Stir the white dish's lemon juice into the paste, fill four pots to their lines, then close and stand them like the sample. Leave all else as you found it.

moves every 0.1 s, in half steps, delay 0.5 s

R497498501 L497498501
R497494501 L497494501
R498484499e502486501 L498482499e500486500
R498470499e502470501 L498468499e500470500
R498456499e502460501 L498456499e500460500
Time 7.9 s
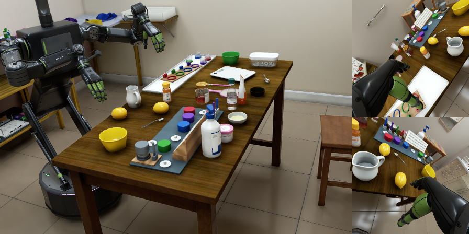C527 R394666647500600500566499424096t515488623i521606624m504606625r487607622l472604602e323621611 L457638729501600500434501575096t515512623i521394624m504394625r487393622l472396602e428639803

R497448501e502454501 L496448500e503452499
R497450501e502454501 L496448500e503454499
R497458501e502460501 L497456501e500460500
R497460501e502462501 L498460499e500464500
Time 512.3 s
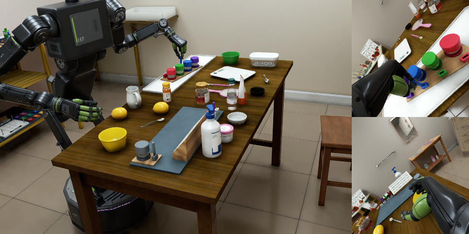C527 R407653583588526540541500409066t515506624i521587625m504587625r488587622l473588610e285626607 L496671787513599508422505563000t518464624i516446626m506455562r490457556l478458551e406641775

Lt503487496i503515494
hold
L501498498
hold
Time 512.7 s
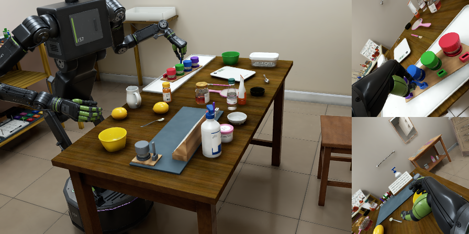C527 R407653583588526540541500409066t515506624i521587625m504587625r488587622l473588610e285626607 L496673787513599508422505563000t517464624i516446626m506455562r490457556l478458551e406642774

hold
hold
Lt501486495
hold
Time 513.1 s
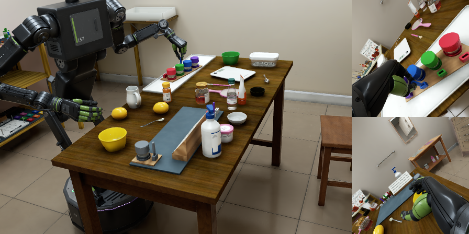C527 R407653583588526540541500409066t515506624i521587625m504587625r488587622l473588610e285626607 L496672787513599508422505563000t518464624i517447626m506455562r490457556l478458551e405641774

hold
hold
hold
hold
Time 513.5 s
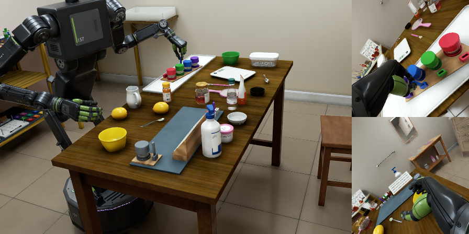C527 R407653583588526540541500409066t515506624i521587625m504587625r488587622l473588610e285626607 L496672787513599508422505563000t518464624i518447626m506455562r490457556l478458551e406641774

hold
hold
Lt501491497i501510496
Lt500498499i500502499
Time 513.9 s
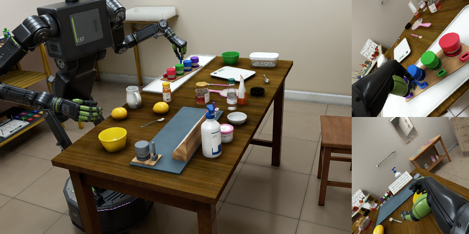C527 R407653583588526540541500409066t515506624i521587625m504587625r488587622l473588610e285626607 L496672787513599508422505563000t517464624i518446626m506455562r490457556l478458551e406641774

Lt500502500i500499500
Lt500504500i500497500
Lt500506500i499492500m500500501r500501501l500500501
Lt499506500i499491499m500501505r500502504l500501504
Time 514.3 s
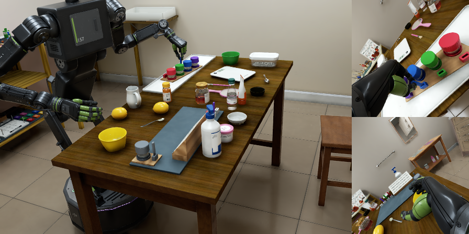C527 R407653583588526540541500409066t515506624i521587625m504587625r488587622l473588610e285626607 L496672787513599508422505563000t517464624i518446626m506455562r490457556l478458551e406641774

Lt498502500i498494499m500503506l500501503
Lt499499501i499498500m500500505r500501506l501502505
Lt499498500m500500503r500501505l500500503
Lm500500502r500500504l500500503
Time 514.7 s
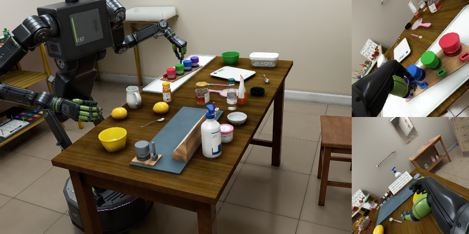C527 R407653583588526540541500409066t515506624i521587625m504587625r488587622l473588610e285626607 L496672787513599508422505563002t517467624i517444626m506455562r490457556l478458551e406641774

Lt499499500m500500502r500500502
Lm500500502r500500502l501500502
Lm500500502
L501496498t500504500i499496500m500500502
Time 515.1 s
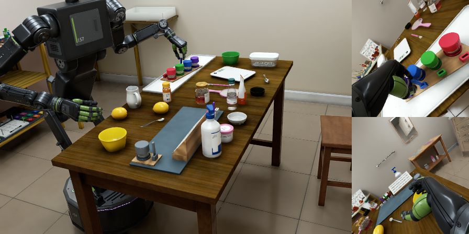C527 R407653583588526540541500409066t515506624i521587625m504587625r488587622l473588610e285626607 L496672787513599508422505563009t516471624i516436625m506457568r490459560l478460555e406641774

L501486498m500500502r500500501l500501501
L502472497t500504500m500500502
L504460486m500500502
L506454469500498500500
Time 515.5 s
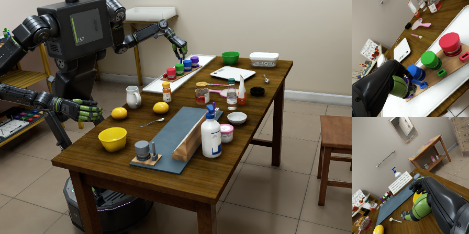C527 R407653583588526540541500409066t515506624i521587625m504587625r488587622l473588610e285626607 L496672787513599508422505563008t515469624i516436626m506457571r490459565l478460558e406641774

L511456444499498502500
L518462420499498502500
L522470397499496502500
L523476384498494503500
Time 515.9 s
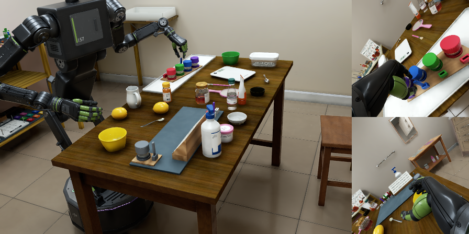C527 R407653583588526540541500409066t515506624i521587625m504587625r488587622l473588610e285626607 L496669786513599508422505563013t515473624i515433626m506457573r490460566l478461560e406641775

L523478377498494503500
L525480378498496503500e547520479
L526482376498496503500
L525486378498494503500
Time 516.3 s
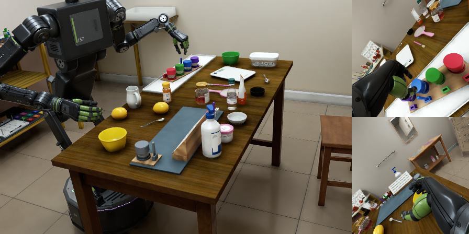C527 R407653583588526540541500409066t515506624i521587625m504587625r488587622l473588610e285626607 L498661776512599508421505562014t515474624i515433626m506457574r490460566l478461560e407641776

L526490376
L525494378497496501500
L524494375496494502500
L524494375496494502500e578514441
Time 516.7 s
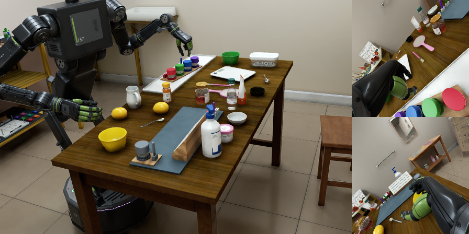C527 R407653583588526540541500409066t515506624i521587625m504587625r488587622l473588610e285626607 L503656747509599507419503558014t515474624i515433626m506457574r490460566l478461560e415644772

L526494376497496501500e578512430
L524496375497496501500
L523496377498496503500
L523496377498496503500
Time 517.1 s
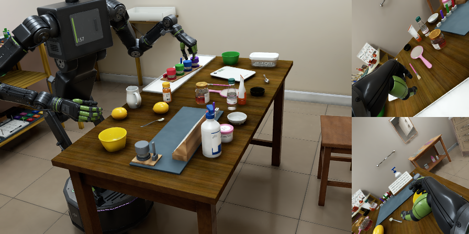C527 R407653583588526540541500409066t515506624i521587625m504587625r488587622l473588610e285626607 L508654721507600506416503555014t515474624i515432626m506457574r490460566l478461560e430646766

L523494377497496501500
L523496377497496501500
L523496377497496501500
L522500379496494502500
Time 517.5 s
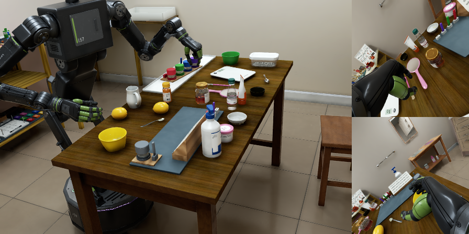C527 R407653583588526540541500409066t515506624i521587625m504587625r488587622l473588610e285626607 L514653694505600505414502551014t515474624i515432626m506457574r490460566l478461560e447649752

L522504379496494502500
L522508379497496501500
L524510380497496501500
L522514383496496500500e516460417
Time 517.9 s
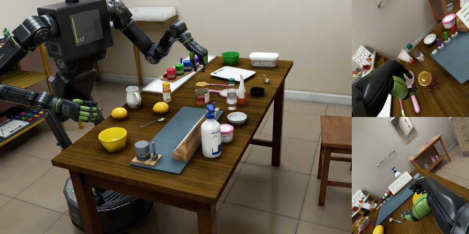C527 R407653583588526540541500409066t515506624i521587625m504587625r488587622l473588610e285626607 L519652667503600504412501548014t515474624i515432626m506457574r490460566l478461560e459648731

L519518391496496500500e527448437
L517524406497496501500e532444454
L514530432496496502500e519458463
L511534458e503480471
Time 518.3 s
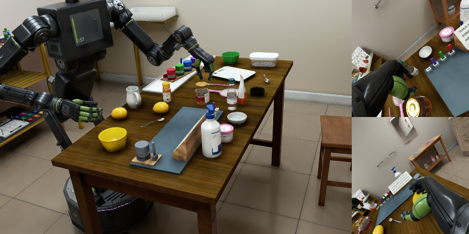C527 R407654583588526540541500409066t515506624i521587625m504587625r488587622l473588610e285626607 L524654641501600503411500545014t515474624i515432626m506457574r490460566l478461560e465643709

L504532481
L500524496
L498514503
hold
